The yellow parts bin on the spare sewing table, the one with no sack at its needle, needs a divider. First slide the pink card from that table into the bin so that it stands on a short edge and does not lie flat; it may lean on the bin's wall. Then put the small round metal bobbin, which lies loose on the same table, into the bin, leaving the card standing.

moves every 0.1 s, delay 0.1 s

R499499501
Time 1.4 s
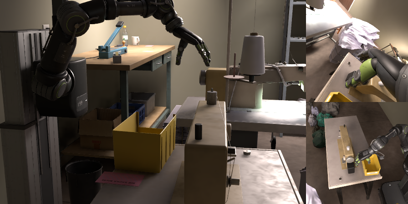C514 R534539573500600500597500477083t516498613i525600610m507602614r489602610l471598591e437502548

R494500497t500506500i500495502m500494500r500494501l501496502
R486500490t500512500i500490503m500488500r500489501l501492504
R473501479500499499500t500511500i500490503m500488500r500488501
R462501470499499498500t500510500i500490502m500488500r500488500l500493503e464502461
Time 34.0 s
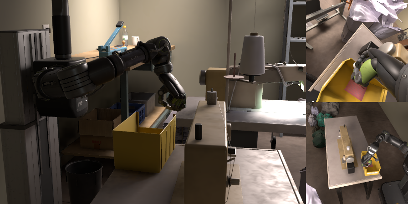C514 R510578557465593510589537474011t519532597i521568597m506550561r488548555l474546551e443544511

R466502503501499504500
R481501502501499503500
hold
hold
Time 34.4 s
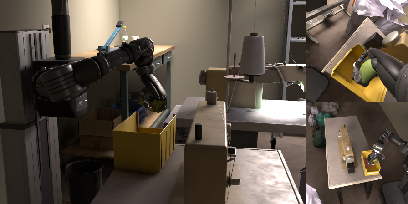C514 R496578558461591511588541476011t519532597i521568597m506550561r488548555l474546551e435545507

R500500501500500501500
hold
R499499496500499499500
R497497485500498497500
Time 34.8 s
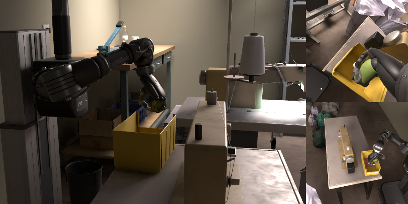C514 R495579558459591511587542476011t519532597i521568597m506550561r488548555l474546551e435545507

R495493470499496494500e474509489
R493491456499494492500
R492490447499492490500
R492490443499492489500
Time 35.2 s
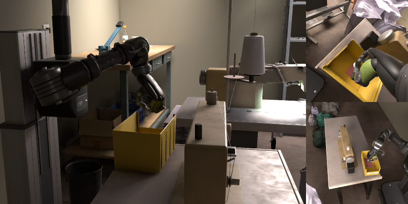C514 R494577547465593509591536480011t519532597i521568597m506550561r488548555l474546551e426548503

R492490444498492489500
R492491444498492490500
R492494444498493490500
R492498443499493491500
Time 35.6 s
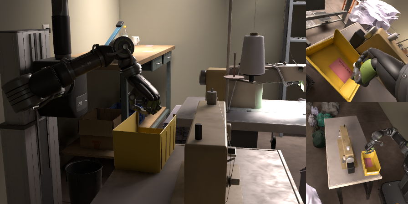C514 R491573525478598504597522491011t519532597i521568597m506550561r488548555l474546551e408552501

R493501443499493491500
R493502443498493491500
R494506447498494491500
R494514454498495493500
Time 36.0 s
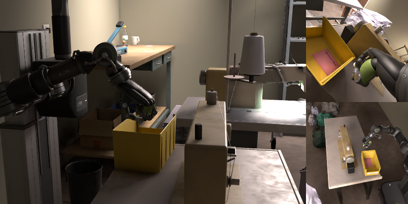C514 R489573502491600502600509500011t519532597i521568597m506550561r488548555l474546551e397555502

R495527465499496495500
R496539476499497496500
R497547486e486502503
R497550492
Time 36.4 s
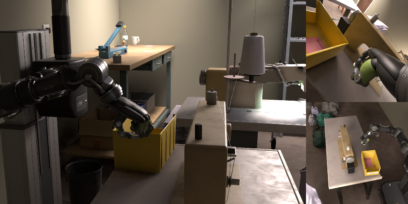C514 R487583487499600500600501506011t519532597i521568597m506550561r488548555l474546551e392557503

R498549496
R500549499500500499500
R500545500
R500538501
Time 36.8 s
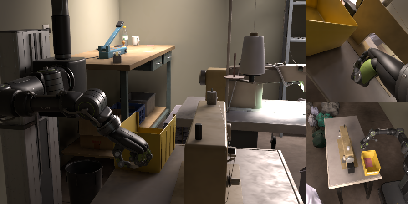C514 R486600484499600500600501506011t519532597i521568597m506550561r488548555l474546551e389558504

R499527501
R500516501
R500507501
hold
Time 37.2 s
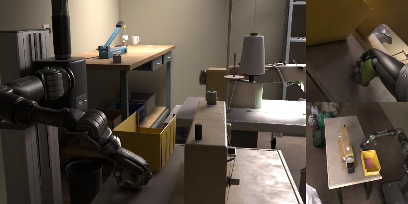C514 R486614484500600500600500506011t519532597i521568597m506550561r488548555l474546551e389558504

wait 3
Rt501504498i501495498
Rt500501499i500498499
Rt500499500i500501500
Rt500498500i500501500
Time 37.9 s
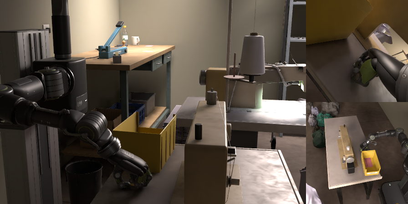C514 R486615484500600500600500506012t519532597i521568598m506550561r488548555l474546551e389558504

Rt500497500i500501500
Rt500497500i500502500
Rt500494501i499507500m500500501r500500501l500500501
Rt500489501i498513500m500500505r500500503l500499503
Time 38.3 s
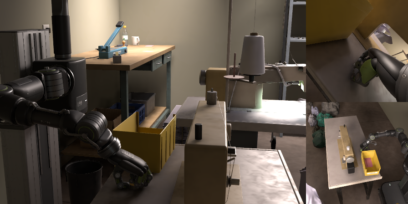C514 R486615484500600500600500506015t518529597i521570598m506550561r488548555l474546551e389558504

Ri498514499m500499506r500499505l500499502
Rt500491501i498511499m500499506r500497504l500499504
Rt500493500m500500505r500498503
Rt500495500i500498500r500500503l500499504
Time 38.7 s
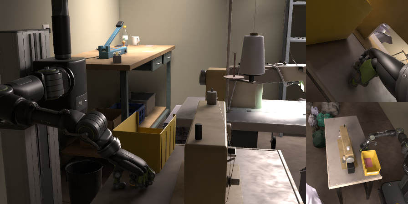C514 R486615484500600500600500506030t518520598i519583597m506550566r488547559l474545553e389558504

Rt500496500i500495501r500501503
R500498501
R500493501t500498499i500498500
R500483501
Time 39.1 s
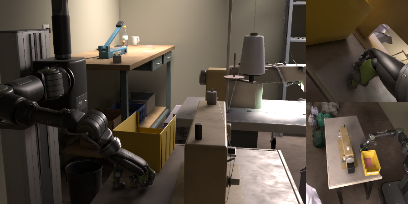C514 R486615484500600500600500506034t518516599i519582598m506550570r488546563l474544558e389558504

R500474501t500503499
R500471501t500503499
R500475501
R500485500
